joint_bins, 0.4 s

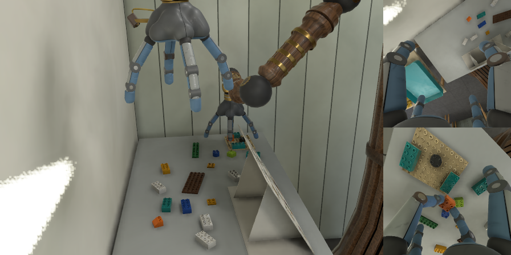R joints -14 52 111 110 133 87 10, 354 -603 81, 0 0 -100, 42 91 0, 25, tips 0 -22 178, 118 0 177, -1 23 178, -116 0 177. L joints 32 98 -83 82 97 -98 141, 773 152 551, 0 0 -100, 0 -100 0, 195, tips 0 110 179, 110 0 179, 0 -110 179, -110 0 179. Torso joints 485. Camera 964 912 769, -25 -90 -37, -96 28 -5

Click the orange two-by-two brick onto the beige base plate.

127 108 142 143 150 140 84 13 128 128 128 128 128 128 128 128 128 128 128 128 128 128 128 127 128 128 128 255 128 128 128 128 128 128 128 128 128 128 128 128 128
